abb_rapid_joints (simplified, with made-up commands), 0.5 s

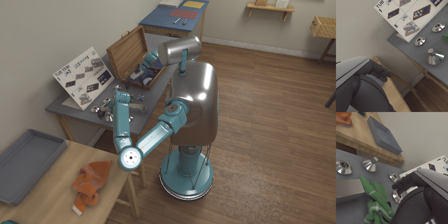R joints 93 65 -79 140 61 -60 44, 437 -153 951, 11 8 -99, 79 60 13, 96, tips 15 -12 123, 21 106 124, 4 106 125. L joints 82 64 -45 136 74 -93 51, 442 239 1023, 0 0 -100, -98 21 0, 96, tips 15 12 123, 21 -106 124, 4 -106 125. Torso joints 227. Base. Camera -1 936 1824, 13 -71 -69, -98 -20 1
T_ROB_R: MoveAbsJ [93.0,65.4,-79.1,140.3,60.7,-60.2,43.9], v10, fine, tool0;
T_ROB_R: g_MoveTo 96.0;
T_ROB_R: Set_thumb [15.0,-12.0,123.1];
T_ROB_R: Set_index [21.2,105.7,124.2];
T_ROB_R: Set_middle [4.0,106.3,125.3];
T_ROB_L: MoveAbsJ [82.3,64.4,-45.1,135.9,73.5,-93.3,51.3], v10, fine, tool0;
T_ROB_L: g_MoveTo 96.0;
T_ROB_L: Set_thumb [15.2,12.0,123.1];
T_ROB_L: Set_index [21.2,-105.7,124.2];
T_ROB_L: Set_middle [4.1,-106.2,125.3];
Set_torso [226.7];
Set_base [0.0,0.0,0.0];

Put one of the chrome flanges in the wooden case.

T_ROB_R: MoveAbsJ [93.1,65.4,-79.0,140.2,61.0,-60.3,43.9], v10, fine, tool0;
T_ROB_R: g_MoveTo 75.5;
T_ROB_R: Set_index [15.8,105.7,124.2];
T_ROB_R: Set_middle [5.1,47.3,93.4];
T_ROB_L: MoveAbsJ [82.3,64.4,-45.1,135.9,73.5,-93.3,51.2], v10, fine, tool0;
